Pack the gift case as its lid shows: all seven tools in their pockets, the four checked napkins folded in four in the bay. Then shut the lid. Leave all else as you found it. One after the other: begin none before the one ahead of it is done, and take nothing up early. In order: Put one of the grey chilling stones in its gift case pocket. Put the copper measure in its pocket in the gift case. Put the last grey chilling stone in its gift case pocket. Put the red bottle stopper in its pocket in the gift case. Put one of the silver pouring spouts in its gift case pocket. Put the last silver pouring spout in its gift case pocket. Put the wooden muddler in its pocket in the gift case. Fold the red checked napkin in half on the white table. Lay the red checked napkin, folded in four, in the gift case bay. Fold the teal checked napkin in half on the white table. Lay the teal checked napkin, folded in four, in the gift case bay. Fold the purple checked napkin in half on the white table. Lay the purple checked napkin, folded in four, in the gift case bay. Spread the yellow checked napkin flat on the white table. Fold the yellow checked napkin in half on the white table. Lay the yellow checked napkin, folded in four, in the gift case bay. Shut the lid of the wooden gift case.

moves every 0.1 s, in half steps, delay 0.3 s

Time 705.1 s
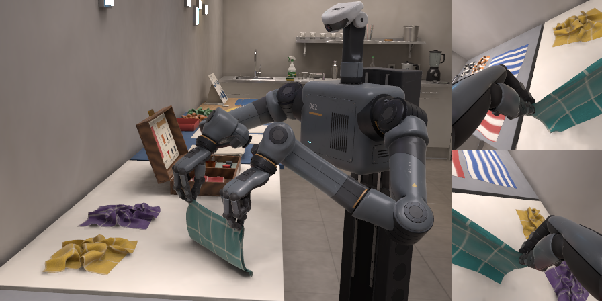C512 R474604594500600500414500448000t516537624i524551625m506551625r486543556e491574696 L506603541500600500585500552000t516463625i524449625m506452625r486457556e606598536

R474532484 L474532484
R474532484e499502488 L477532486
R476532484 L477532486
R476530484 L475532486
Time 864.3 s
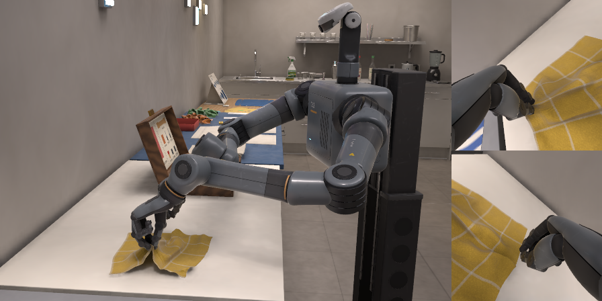C512 R461621611500600500400500509000t517543621i524556625m506553624r486543557e507577697 L454619552500600500599500489000t515463625i524450624m506451624r486457556e566576526

Rt503521491i499488495m500490495r500501499
Rt502514494i499492497m500493497r500501497
Rt501505498i500496499m500498500
Rt500497501i500500501m500502501r500501498
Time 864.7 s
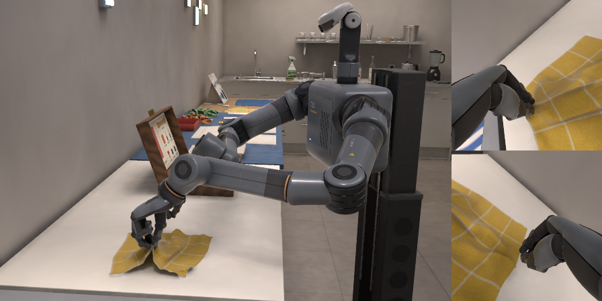C512 R461621611500600500400500509000t517544621i524554624m506552623r487541560e507577697 L454620552500600500599500489000t515463625i524450624m506451624r486457556e566576526

Rt500496501m500502501
Rr500500501
Ri500500499r500499502
R500502498t500497500i500502499m500502500r500498504
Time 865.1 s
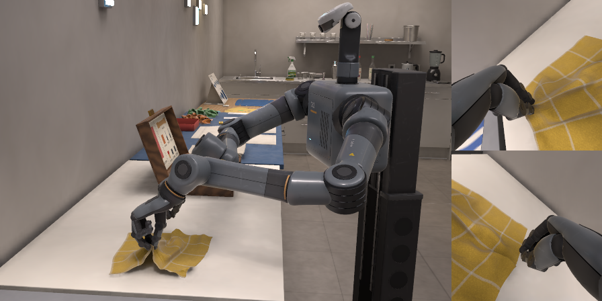C512 R461621611500600500400500509000t517544621i524555625m506552624r486542557e507577697 L454620552500600500599500489000t515463625i524450624m506451624r486457556e566576526

R500506496t500494501i500504500m500504500r500498506
R497508494500498500500t500487501i501510500m500510500r500498507
R497510492t500493501i500505500m500506500
R497510492500496500500t500491501i501508500m500508501r500500503
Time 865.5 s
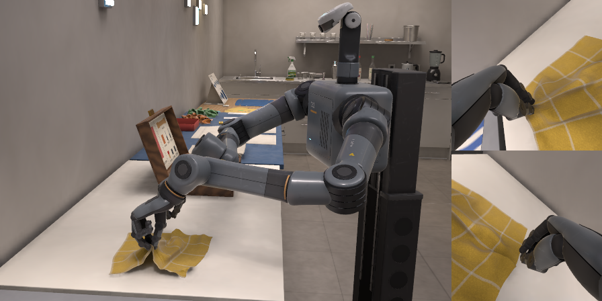C512 R461621611500600500400500509000t516541622i524555625m506554624r487542559e507577697 L454619552500600500599500489000t515463625i524450624m506451624r486457556e566576526

R497510492t500496500i500503500m500504500
R497510494t501492501i501508500m500508500
R499510494500498500500t501498501i500502500m500503500
R500512496t500494500i501506500m500507500
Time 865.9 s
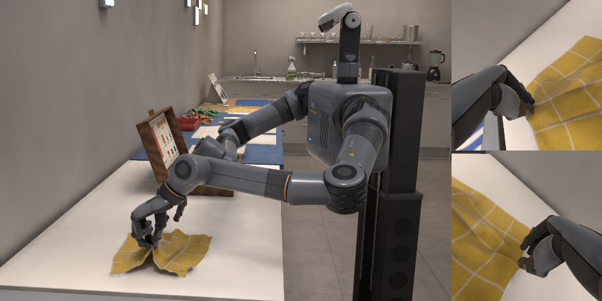C512 R460624609500600500400500507017t516530623i525564625m506563625r487540566e508578695 L454620552500600500599500489000t515463625i524450624m506451624r486457556e566576526

R500514496t500498500i500502500m500502500
R500514498t500492500i501507500m500507500
R500512498t500498500i500502500m500501500
R500512500t500494500i501505500m500505500
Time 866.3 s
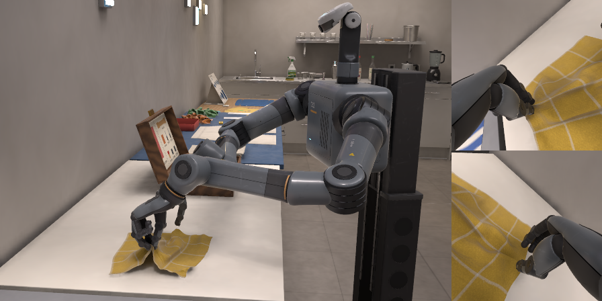C512 R460626608500600500400500506029t517524624i526570625m506570624r487540567e508579694 L454620552500600500599500489000t515463625i524450624m506451624r486457556e566576526

R500514500
R500514500
R500514498
R500512500m500501500
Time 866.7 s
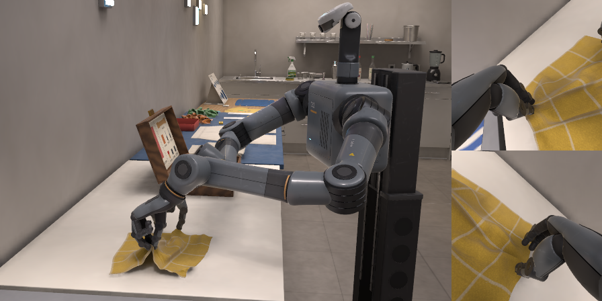C512 R460629607500600500400500506037t517520624i526574625m506574624r487540567e509580694 L454620552500600500599500489000t515463625i524450624m506451624r486457556e566576526

R500512500
R500512500
R502512500
R502508500
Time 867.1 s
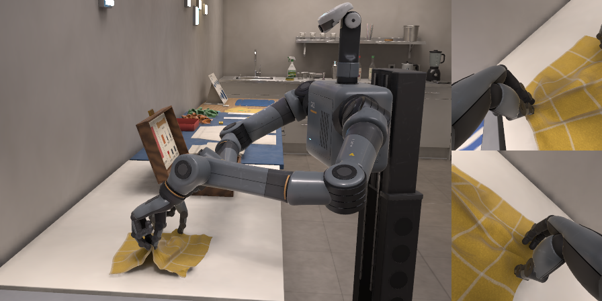C512 R460632607500600500400500506044t517516624i526577625m506577625r487540567e509581693 L454620552500600500599500489000t515463625i524450624m506451624r486457556e566576526

R500506500
R500506500
hold
hold
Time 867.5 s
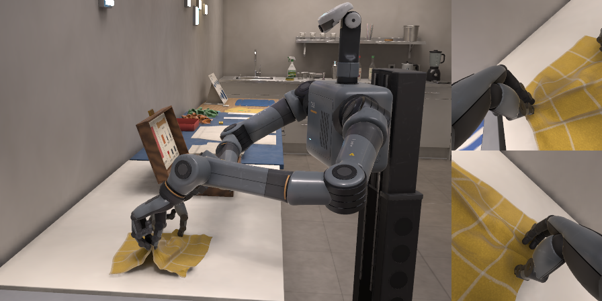C512 R460634607500600500400500506044t517517624i526577625m506577624r487540567e510581693 L454619552500600500599500489000t515463625i524450624m506451624r486457556e566576526

hold
Rt500503500i500496500m500497500
Rt500505500i499495500m500495500
Ri499495500
Rt501505500i499494500m500495500
Rt501504500i499494500m500495500
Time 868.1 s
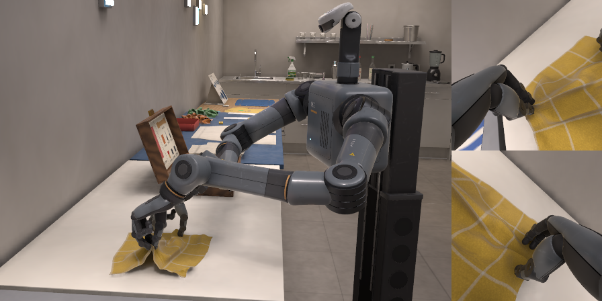C512 R460634607500600500400500506040t516518623i526573625m506575624r487540567e510581693 L454619552500600500599500489000t515463625i524450624m506451624r486457556e566576526

Rt501504500i499494500
Rt500505500i499494500m500496500
Ri499494500m500496500
Rt500505500i499494500m500496500
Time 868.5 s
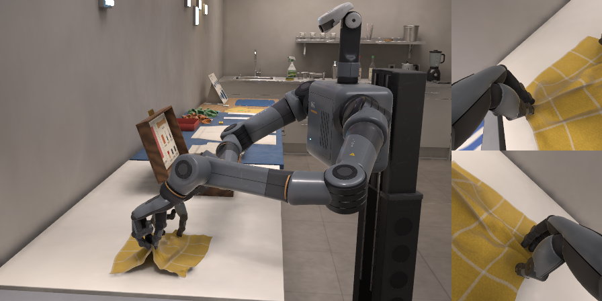C512 R460634607500600500400500506031t516521624i525567625m506569624r487540567e510581693 L454619552500600500599500489000t515463625i524450625m506451624r486457556e566576526

Rt500505500i499494500m500496500
Rt500506500i499493499m500496500
Rt500506500i499493499m500495500
Rt501506500i499494500m500495500
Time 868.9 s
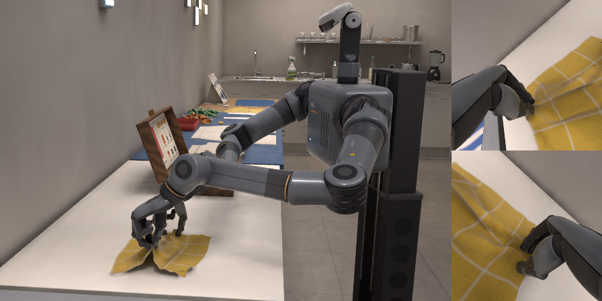C512 R460634607500600500400500506022t516524624i525560625m506565624r487540567e510581693 L454619552500600500599500489000t515463625i524450625m506451624r486457556e566576526

Rt501506500i500495500m500495500
Rt501507499i500495499m500495500
Rt500507500i500495499m500495500
Rt500507500m500495500
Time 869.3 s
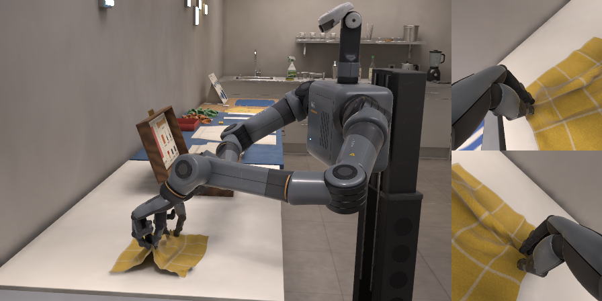C512 R460634607500600500400500506010t516529624i524553625m506559624r487540567e510581693 L454619552500600500599500489000t515463625i524450625m506451624r486457556e566576526

Rt500501500m500495500
R498508502500500500500m500495500
Rt500503499i500498500
Rt501516496i499494498m500496497r500500499
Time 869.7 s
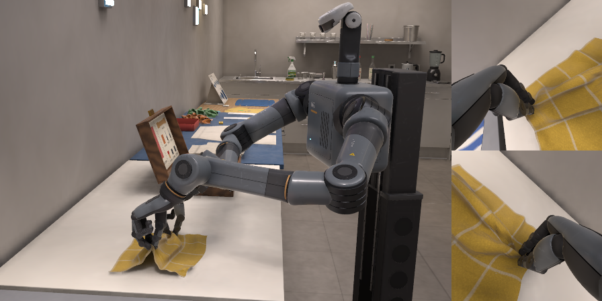C512 R460633607500600500400500506002t516533625i524550625m506553625r487540567e510581693 L454619552500600500599500489000t515463625i524450625m506451624r486457556e566576526

Rt503526492i499489496m500493495r500500497
Rt504532488i499486494m500489493
Rr500500497
R500508502t504529488r500500497
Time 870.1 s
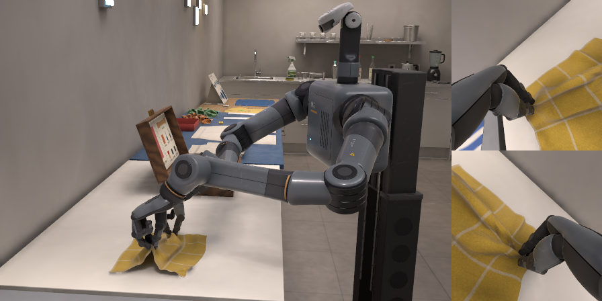C512 R460633607500600500400500506000t516534624i524549625m506550624r487540566e510581693 L454619552500600500599500489000t515463625i524450625m506451624r486457556e566576526

Rr500500497
Ri499485494r500500497
Rr500500497
hold
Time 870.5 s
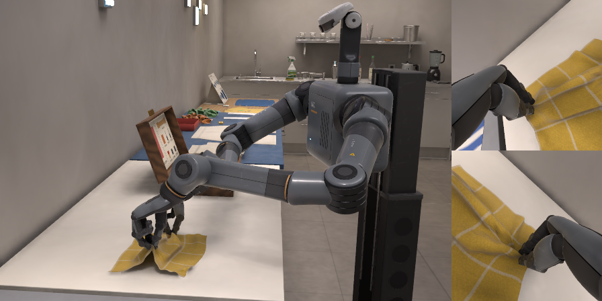C512 R460633607500600500400500506000t516536624i524550625m506550624r487540562e510581693 L454619552500600500599500489000t515463625i524450625m506451624r486457556e566576526

R500506502r500501498
R500498502r500501498
R498490502e494490503
R500478502t504529488i499485493r500501499e492486505
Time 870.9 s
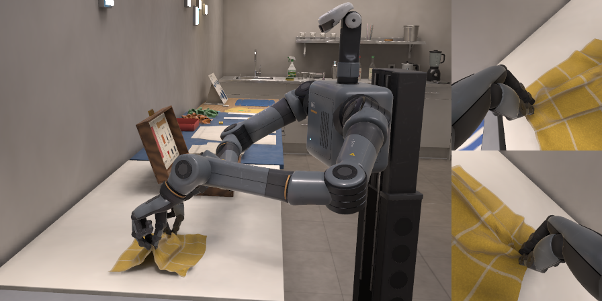C512 R460633607500600500400500506000t516536624i524550625m506550624r487541559e510582693 L454619552500600500599500489000t515463625i524450625m506451624r486457556e566576526

R500466502
R501462506500502500500r500501499
R501466508500504500500
R501470508500504500500
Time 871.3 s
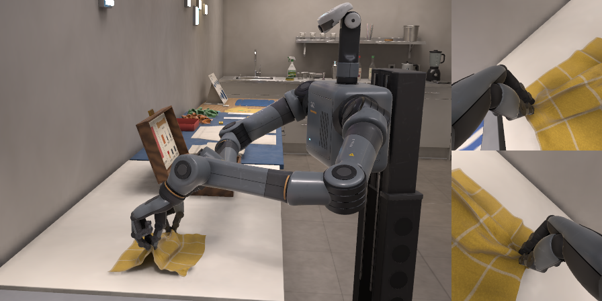C512 R460630607500600500400500506000t516537624i524550625m506550624r487542557e509580694 L454620552500600500599500489000t515463625i524450625m506451624r486457556e566576526

R501474506
R501478506500502500500
R500484504500502500500
hold
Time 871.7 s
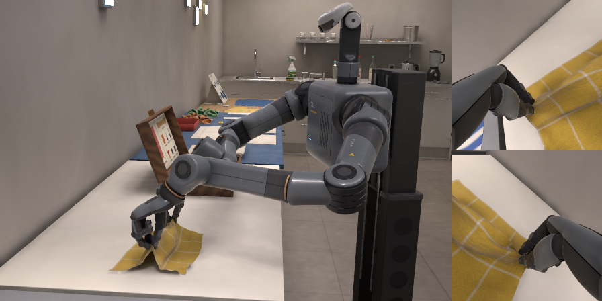C512 R460622609500600500400500508000t516537624i524550625m506550624r486542556e508578695 L454619552500600500599500489000t515463625i524450625m506451624r486457556e566576526

hold
hold
hold
R502488502 L500486502
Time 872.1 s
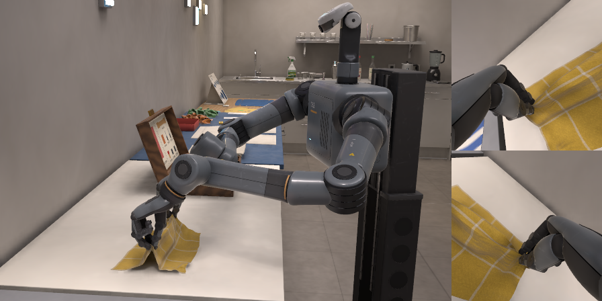C512 R460620609500600500400500509000t516537624i524550625m506550624r486542556e507577695 L454619552500600500599500489000t515463625i524450625m506451624r486457556e566576526

R502476504 L502472502
R501464506 L504456502e499476490
R501456506500498500500 L506448501
R499450506e488474505 L506444503
R501450506 L507446505500498500500
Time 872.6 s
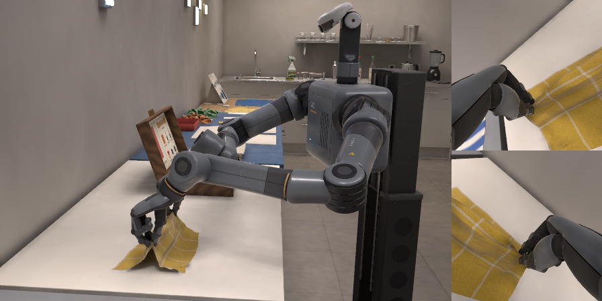C512 R460618610500600500400500509000t516537624i524550625m506550624r486542556e507577696 L454617552500600500599500489000t515463625i524450625m506451624r486457556e566575525

R503452512502498500500 L515452513500496500500
R510456517502496500500 L526458520500496500500
R515466529500494500500 L535470531500494498500
R522476536500492500500 L540480536500492498500
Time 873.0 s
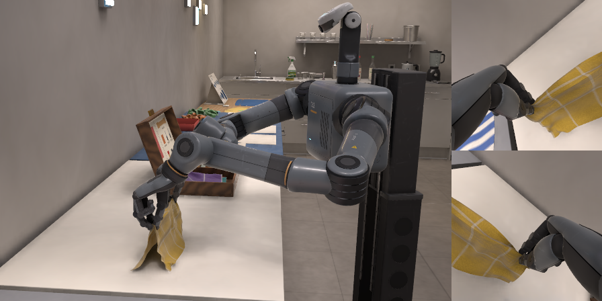C512 R460607611500600500400500508000t516537624i524550625m506550624r486542556e505572697 L456604553500600500600500490000t515463625i524450625m506451624r486457556e566569523

R524484540500492500500 L542486538500492500500
R526486540500492498500 L542486538500494500500
R526486540500492498500 L542486536500494498500
R526486540500492500500 L540486536500492498500
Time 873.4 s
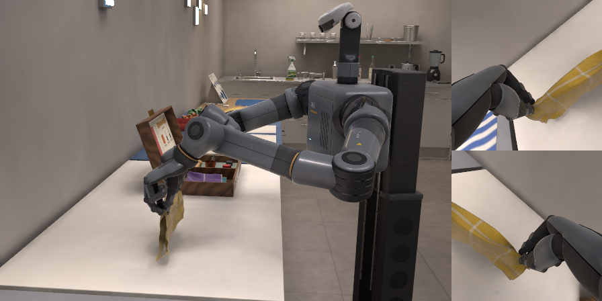C512 R463601616500600500400500503000t516537624i524550625m506550624r486542556e505571703 L462599558500600500600500494000t515463625i524450625m506451624r486457556e569568521

R526488542500492500500 L540490538500492500500
R524490542502494500500e513496547 L542494538500494500500
R524494542502494500500e515496547 L540496538502494498500
R526498542500492498500e519498548 L540498538500492498500
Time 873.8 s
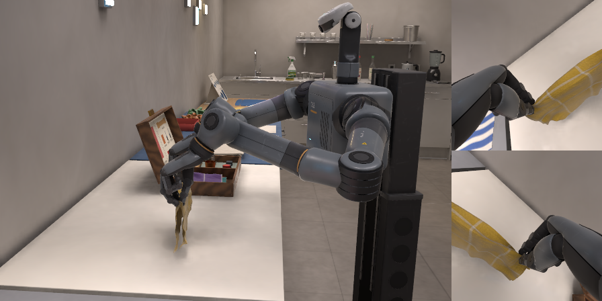C512 R470597626500600500400500496000t516537624i524550625m506550624r486542556e508572715 L472595568500600500600500501000t515463625i524450625m506451624r486457556e573567520

R526500542500492498500 L540502540500492498500
R524500544500492500500 L540500542500494500500
R526502544500494500500 L540500542500494500500
R526502542502494500500 L538500541500494498500
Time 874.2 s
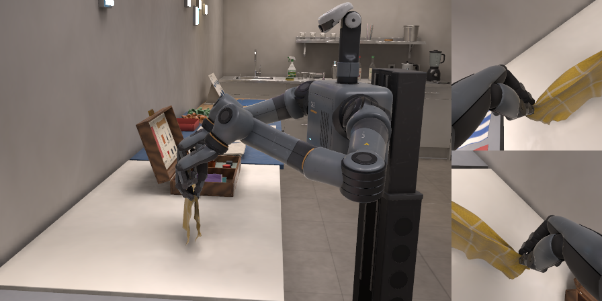C512 R475596635500600500400500491000t516537624i524550625m506550624r486542556e512571726 L480595576500600500600500506000t515463625i524450625m506451624r486457556e574568520

R522500540502492498500 L536500537500494498500
R520500536500494498500 L531502533500496500500e489556527
R515500529500496500500 L523500528500496500500e489606553
R512502519 L518500516500496500500e493616569
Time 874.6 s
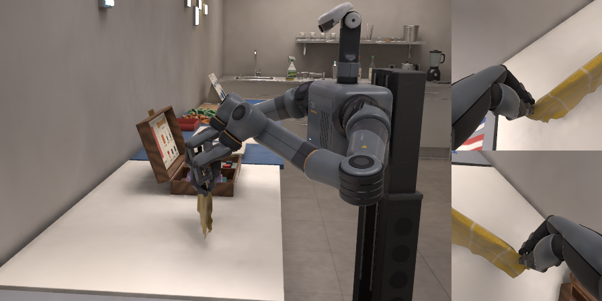C512 R480596643499600500401499486000t516537624i524550625m506550624r486542556e516571733 L488595584500600500599500510000t515463625i524450625m506451624r486457556e573570521

R505500510 Le499570548
L504502500
R500500500
hold
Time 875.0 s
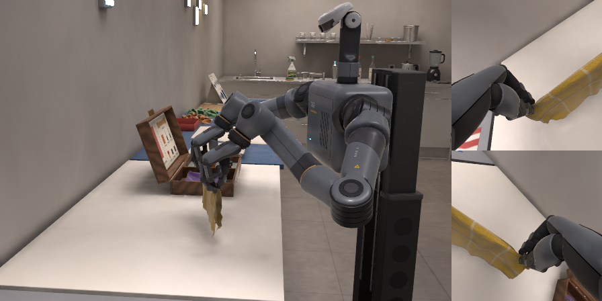C512 R484596649500600500401500483000t516537624i524550625m506550624r486542556e521571740 L493595590499600500599500514000t515463625i524450625m506451624r486457556e571587530

hold
hold
hold
hold
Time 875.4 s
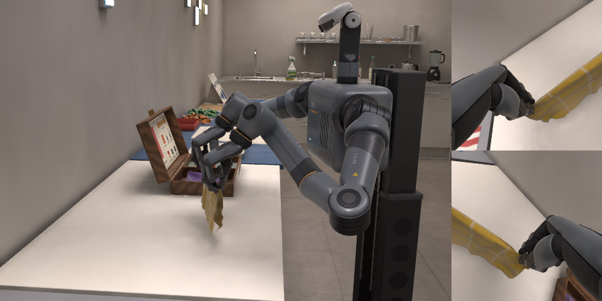C512 R484596649500600500401500483000t516537624i524550625m506550624r486542556e521570741 L494595590500600500599500514000t515463625i524450625m506451624r486457556e571591533

hold
hold
hold
hold
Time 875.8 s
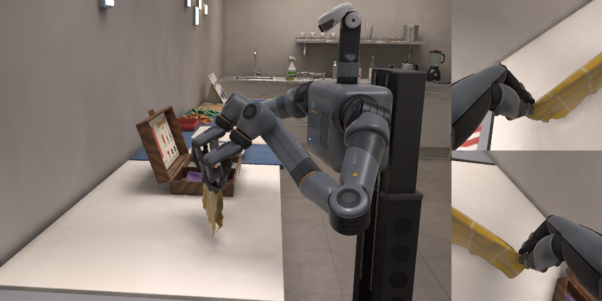C512 R484596649500600500401500483000t516537624i524550625m506550624r486542556e521570741 L494595590500600500599500514000t515463625i524450625m506451624r486457556e571591533

hold
hold
R494510501 L496508498
R490520499 L492520497
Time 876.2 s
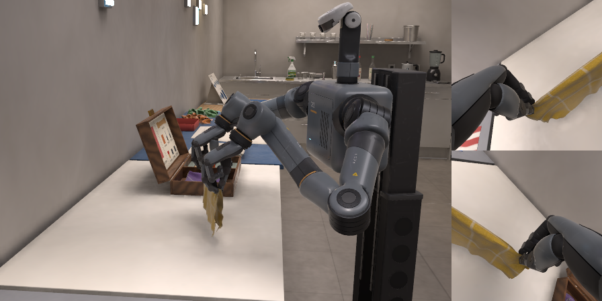C512 R484596649500600500401500483000t516537624i524550625m506550624r486542556e521570741 L494595590500600500599500514000t515463625i524450625m506451624r486457556e571591533

R486530497 L485530495
R480536498500498500500 L480536496
R474534497 L473534495
R467528495500500500500 L469530493
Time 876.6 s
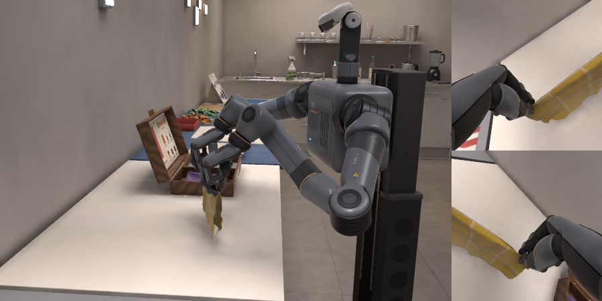C512 R483599649500600500401500483000t516537624i524550625m506550624r486542556e521571741 L493598590500600500599500514000t515463625i524450625m506451624r486457556e571591533

R461524494 L463524494
R459520494e491498491 L459518492
R457516494 L457516492500500500500
R457514494 L459516492
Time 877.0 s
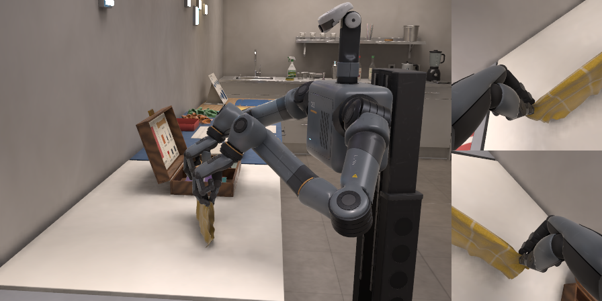C512 R477606648500600500402500482000t516537624i524550625m506550624r486542556e522573740 L487605589500600500599500514000t515463625i524450625m506451624r486457556e572592533

R459518494 L459518492
R459518494 L459518492
R459520494 L459520494
R461524494 L461524494
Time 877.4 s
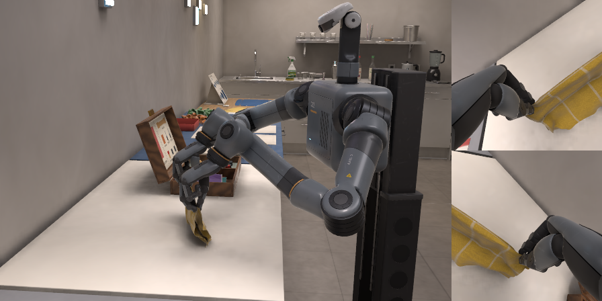C512 R468609647501600500402501482000t516537624i524550625m506550624r486542556e520574737 L478608588501600500599499514000t515463625i524450625m506451624r486457556e568592535

R463526494 L463526494
R463526494 L463526494
R465526493 L465526493
R465526493 L465526493
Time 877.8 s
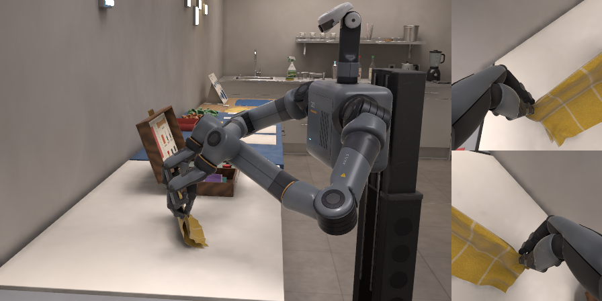C512 R460614645501600500402501482000t516537624i524550625m506550624r486542556e518575734 L470613587501600500599499514000t515463625i524450625m506451624r486457556e564592537

R465526493 L463526494
R463526494 L463526492
R463526494 L463526492
R463526492e490500481 L463526494
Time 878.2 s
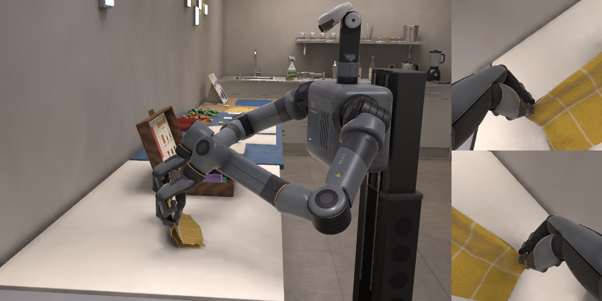C512 R453620644501600500402501482000t516537624i524550625m506550624r486542556e517577730 L463618586501600500599499514000t515463625i524450625m506451624r486457556e561593540

R463526494 L463526494
R465526493 L463524494
R467522493 L465520493
R469518493 L469520493
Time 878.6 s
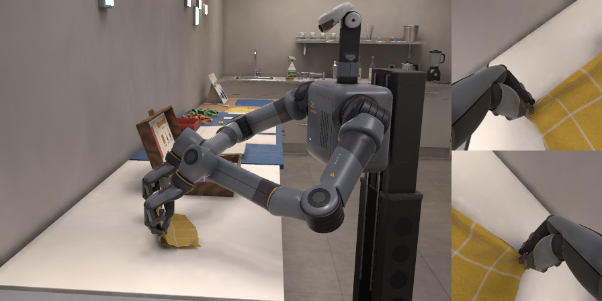C512 R445626643501600500402501483000t516537624i524550625m506550624r486542556e515578726 L455624585501600500599499514000t515463625i524450625m506451624r486457556e558593542

R476514496 L476514496
R484512498 L484510498
hold
L498500498
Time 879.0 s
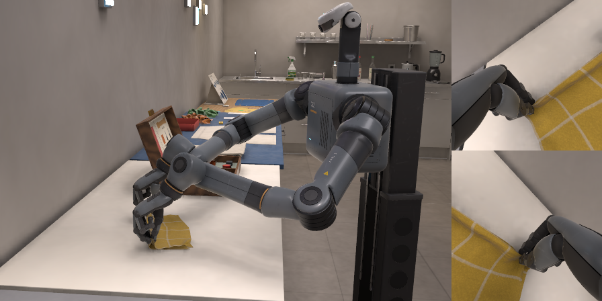C512 R438630641501600500402501483000t516537624i524550625m506550624r486542556e513579722 L448629583501600500599499514000t515463625i524450625m506451624r486457556e554593545

hold
hold
L500500500
hold
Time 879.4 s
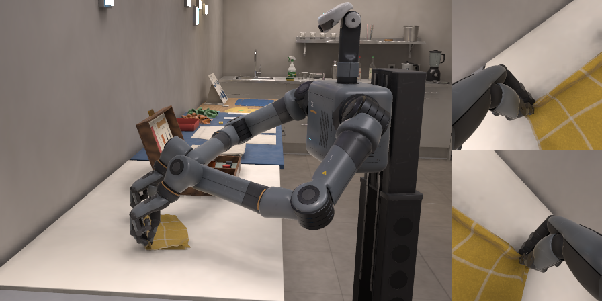C512 R437631641500600500402500483000t516537624i524550625m506550624r486542556e513579720 L447630583500600500599500514000t515463625i524450625m506451624r486457556e552593546

R500500500t504525490i499487495m500491495r500500501 Lt505472488i499512495m500508495r500500501
Rt502510495i500501499m500502498r500499505 Lt503487495i500500499m500497499r500501505
Rt501494499i501514500m500515500r500498508 Lt502506498i501487501m500485500r500503507
Rt501487500i502518500m500517501r500500507 Lt502513499i502482500m500483501r500501506
Rt501484501i502517500m500517502r500500506 Lt502517500i502482499m500483501r500500506
Rt500490501i501509500m500508501r500499503 Lt500510501i501490500m500492501r500500504
Rt500497500i500503500m500502500r500499502 Li500497500
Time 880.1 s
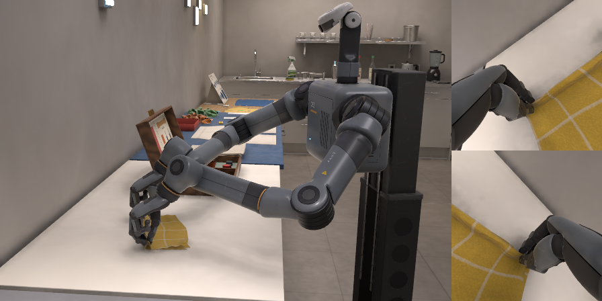C512 R437631641500600500402500483000t516539622i524554625m506554623r487541561e513579720 L447630583500600500599500514000t516461623i524447625m506445623r487459561e552593546

Lm500501500
Ri500499500 Lt500499500
hold
hold
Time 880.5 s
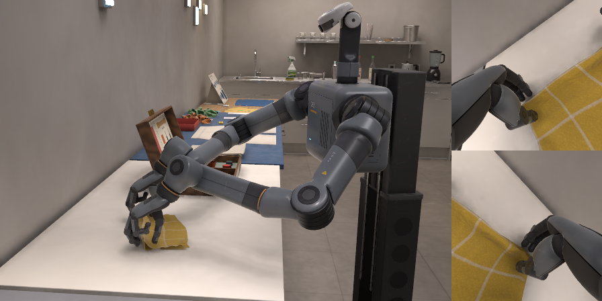C512 R437631641500600500402500483029t517524623i526570625m506569625r487540567e513579720 L447630583500600500599500514029t517476624i526430625m506430625r487460566e552593546

R496480498t500498500i500502500m500502500 L496480500t500502500i500498500m500498500
R494460499500498500500t500497500i500503500m500503500 L492460499m500497500e487482491
R500452500500490502500t500496500i500504500m500504500 L492452501500510500500t500504500i500496500m500496500
R508458501502480500500t500498500i500502500m500502500 L496458504500520500500t500502500i500498500m500498500
R518468500500474500500t500498500i500502500m500502500 L499468508500526502500t500503500i500498500m500498500
R524482500500472500500t500498500i500502500m500502500 L503484508500528500500
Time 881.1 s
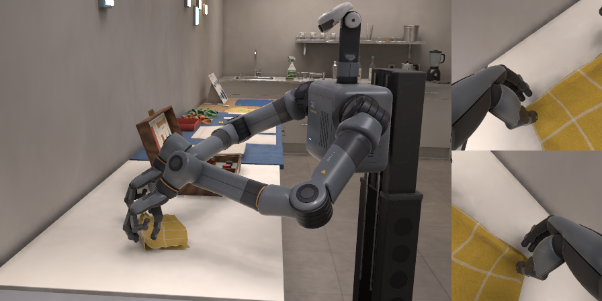C512 R436627641500600499402500482031t517523623i526571625m506571625r487540567e512577720 L446626583500600500599500514031t517477624i526429625m506429625r487460566e551591546

R526492501500470500500 L505490510500528500500t500502500i500498500m500498500
R524494502500470500500t500498500i500502500m500502500e507482527 L505490510500530500500t500502500m500498500
R526494501500472500500m500501500 L505492508500530500500
R526492499500470500500m500501500 L503492508502530500500i500499500m500499500
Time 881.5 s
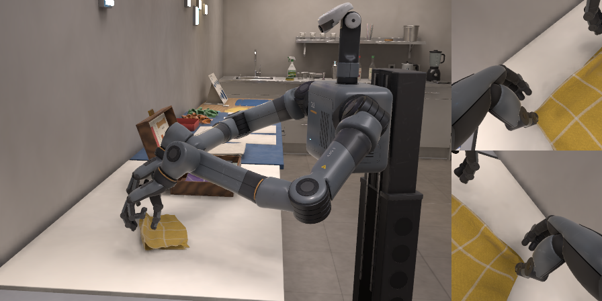C512 R440620641500600500407500463038t517520623i526574625m506574625r487540567e513574726 L445619584500600500600500493037t517480624i526427625m506426625r487460566e550587542

R526492499500470498500t500499500 L505492508502530500500
R526492501500470498500t500499500i500501500m500501500 L505492508500530500500t500501500i500498500m500499500
R526492501500470500500 L505492510500528500500i500499500
R526492501500470500500t500498500i500501500m500501500 L503490510500528500500t500502500i500499500m500498500
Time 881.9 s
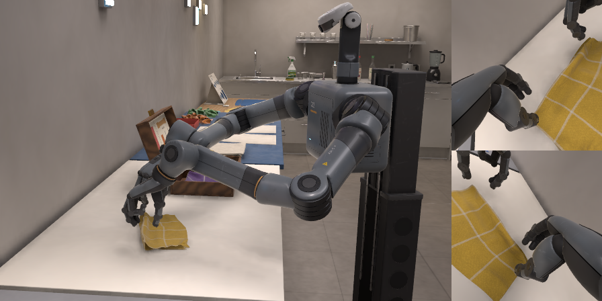C512 R445619641499600500418499443041t517518623i526576625m506575625r487540567e514570732 L446617586500600500596500471040t517482624i526425625m506425625r487460566e550584540

R524492502500472500500i500501500m500501500 L503490510500530500500i500499500m500499500
R526490499500470500500i500501500m500501500 L505492508500530500500m500499500
R526492501500470500500m500501500 L505492508502530500500i500499500
R526492501500470500500t500499500i500501500m500501500 L505492508502530500500t500501500i500499500m500499500
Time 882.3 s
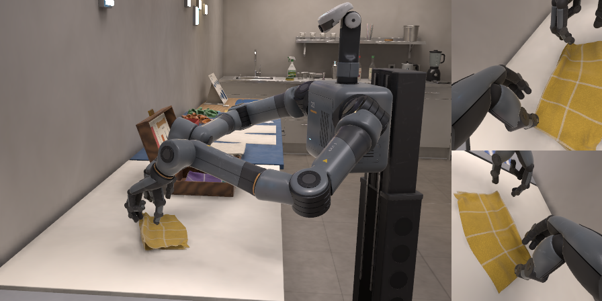C512 R450617641500600500431500428042t517517623i526576625m506576625r487540567e515568735 L447616588500600499589500454042t516483624i526424625m506424625r487460566e549582540

R524492502500472500500i500501500m500501500 L505492510500530500500
R524492500500472498500t500499500i500502500m500501500 L505492510500528500500t500502500i500499500m500499500
R524492500502472498500t500499500i500501500 L503492508500526500500i500499500m500499500
R522494502502476500500i500501500m500501500 L503494506500524500500i500499500
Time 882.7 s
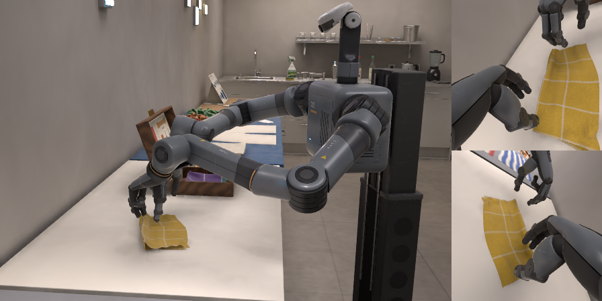C512 R457615641499600500451499413045t517516623i526577625m506578625r487540567e516564738 L448614590500600500574500432045t516484624i526423625m506422625r487460566e547579540

R516496500500482500500 L503494506500520500500
R512496501500486500500 L502494504500514500500
L502498502
hold
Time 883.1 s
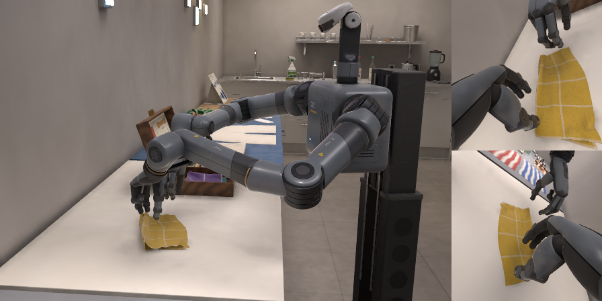C512 R461614641500600500468500405047t517515623i526579625m506579625r487540567e516562739 L449612592500600500559500420047t516485624i526422625m506421625r487460566e544578541

hold
hold
R501504492500496500500 L497502508500504500500
R502506484500490500500 L495506515500508500500
R502510476500486500500 L492510521500514500500
